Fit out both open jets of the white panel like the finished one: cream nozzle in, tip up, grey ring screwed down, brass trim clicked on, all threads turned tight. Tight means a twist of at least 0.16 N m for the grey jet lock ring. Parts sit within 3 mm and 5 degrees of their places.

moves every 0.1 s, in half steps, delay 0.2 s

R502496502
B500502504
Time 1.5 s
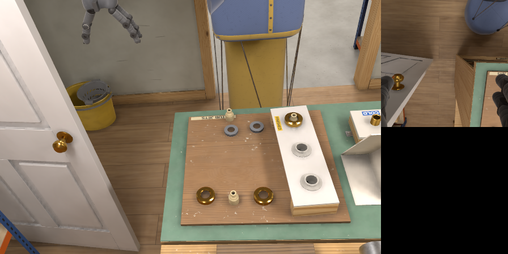C545 R412663523500600499600500490152t500408677i515590678m485590678e385556629

B500505515
R506498501 B500510530
B499516544
B499521556
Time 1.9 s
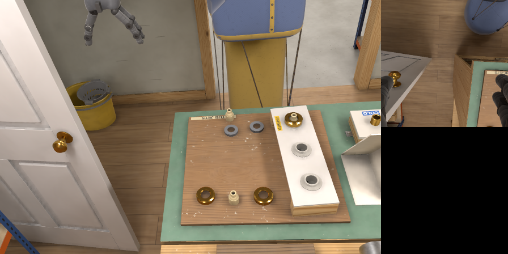C545 R422663514501600499600499497152t500408677i515590678m485590678e388556621

B499523565
B499525570
B498526573
B498526571
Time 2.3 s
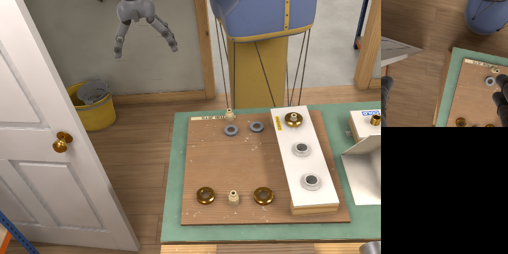C545 R454663494500600500599500514152t500408677i515590678m485590678e404556592

B499524566
B499521557
B499516546
B500511532
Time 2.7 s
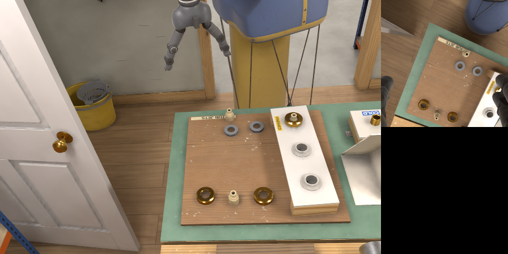C545 R494662478500600500595500533152t500408677i515590678m485590678e425556564

B500506518
hold
hold
hold
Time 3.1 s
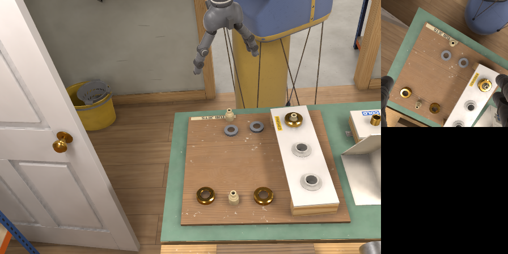C545 R506663475500600500592500538152t500408677i515590678m485590678e432556556

hold
R505498504t500501500i500499500m500499500
R504504508t500509500i500491500m500491500
R501512511t500512500i500488500m500488500
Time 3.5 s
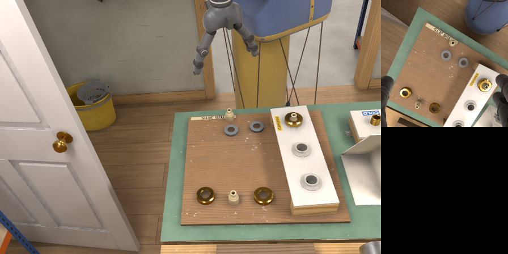C545 R506663475500600500592500538152t500408677i515590678m485590678e433556556

R499524515t500511499i500489499m500489499
R502532518t500508499i500490499m500490499
R503540522t500507500i500489500m500489500
R504548527t500506500i500488500m500488500
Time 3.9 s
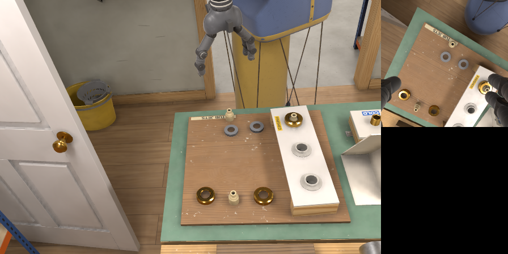C545 R506669478500600500592500538127t500424676i515573678m485573678e430559555

R503552528t500506500i500488500m500488500
R503554528t500507500i500488500m500488500
R501554528t500508500i500488500m500488500
R501554528t500509500i500488500m500488500
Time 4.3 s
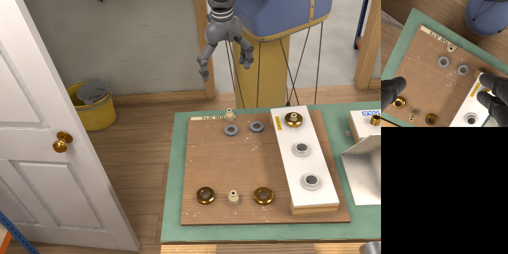C545 R506680482500600500592500538107t500431677i515560678m485560678e426565553

R503554528t500509500i500488500m500488500
R503554528t500509500i500488500m500488500
R504556527t500509500i500488500m500488500
R502556524t500509500i500488500m500488500
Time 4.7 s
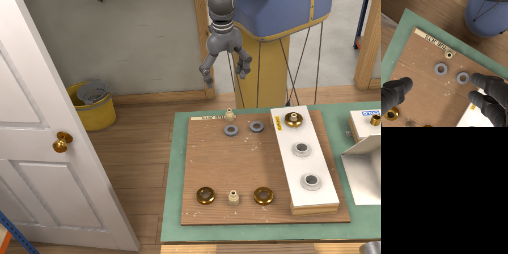C545 R506692488500600500592500538082t500441677i515546678m485546678e422572549

R501556522t500511500i500488500m500488500
R501556522t500512500i500488500m500488500
R502556518t500512500i500490500m500490500
R503552516t500512500i500495500m500495500
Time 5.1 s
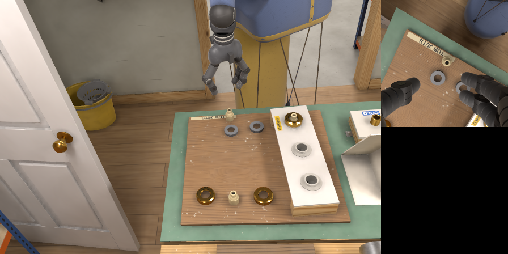C545 R506707492500600500592500538051t500456677i515529678m485529678e420579545

R502546513t500512500i500497500m500497500
R502540511t500512500
R502534507499500502500t500508498i500492498m500492498
R503528505t500503500i500499500m500499500
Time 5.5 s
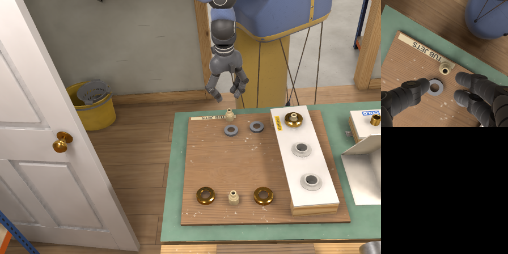C545 R507716494500600500592500538034t500469677i515525678m485525678e419585539

R503520505t500508498i500494499m500494499
R501512504t500518494i500489496m500489496
R501506504t500500501i500503501m500503501
hold
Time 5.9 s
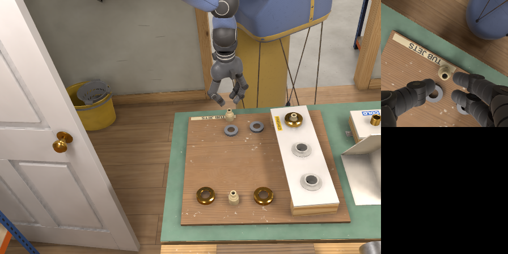C545 R507722495499600500592501538015t500481674i515518676m485518676e419588536

hold
Rt500496501
Ri500501500m500501500
hold
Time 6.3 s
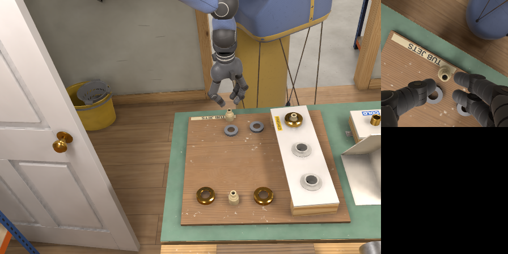C545 R507722495500600500592501538028t500474677i515524678m485524678e419588536

R503496503
R505494504
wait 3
R497512501
R494528500
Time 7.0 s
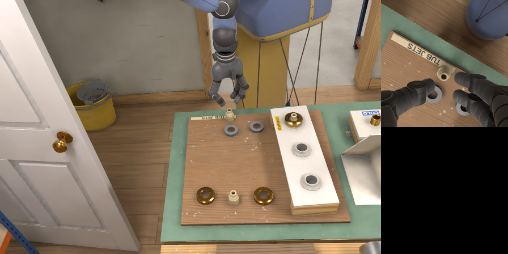C545 R507722495499600500592501538028t500474677i515524678m485524678e419588536

R494536500
R497536503
R499530504500500500500
R501522503
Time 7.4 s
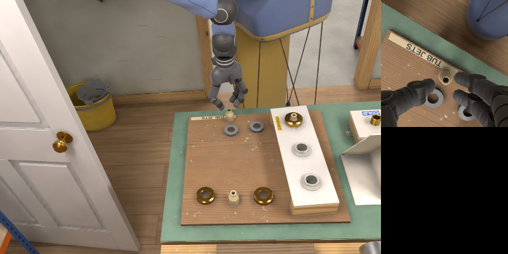C545 R506728494500600500592500538028t500474677i515524678m485524678e418593533

R501516503
R503510503
hold
hold
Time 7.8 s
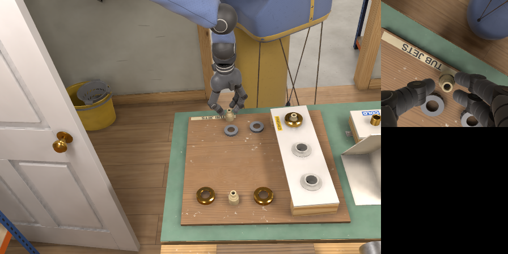C545 R505733495500600500592500538028t500474677i515524678m485524678e418596531

R501498503
R501498503e492506506
Re493504508
hold
hold
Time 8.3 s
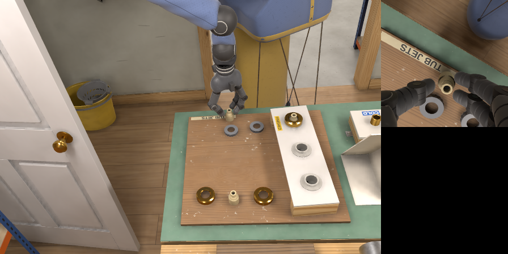C545 R505734495500600500592500538028t500474677i515524678m485524678e418595531

R502496501t500505500i500496500m500496500
Ri500495500m500495500
R500498500t500505500i500495500m500495500
Rt500505500i500495500m500495500
Rt500505500i500495500m500495500
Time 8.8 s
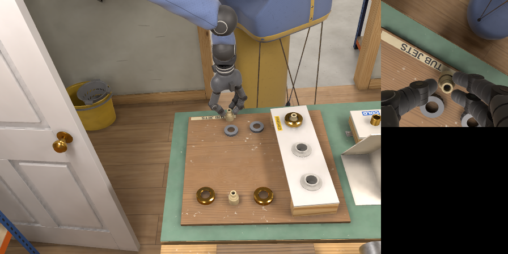C545 R505734494500600500592500538019t500479677i515520678m485520678e419595531

Rt500505500i500495500m500495500
Rt500505500i500495500m500495500
Rt500505500i500495500m500495500
Rt500500499i500494500m500499500
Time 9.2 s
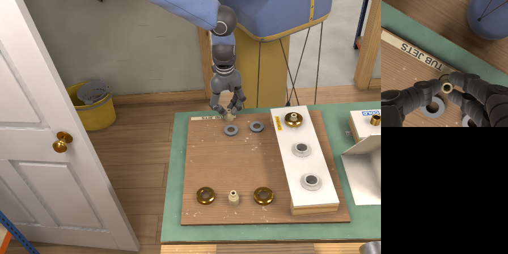C545 R505734494500600500592500538007t500485677i515514678m485515679e418595531

Ri500494499
Rt500505498i500497498m500496498
Rt500508498m500495498
Rt500507499m500497499
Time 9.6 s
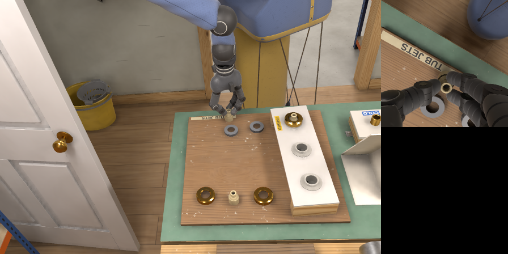C545 R505734494500600500592500538007t500484677i515512679m485514678e418595531

Ri500497499m500496499
R503494503t500504499
R503478503
R501458503
